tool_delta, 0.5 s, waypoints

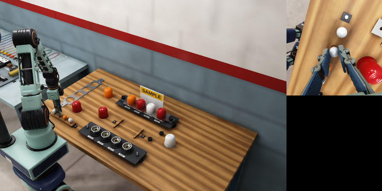R -538 1129 1383, 0 100 0, -2 0 100, 23. Base. Camera 1190, 0 59 81, 100 1 0

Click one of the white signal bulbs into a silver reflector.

R457470411499500497495 B500500500
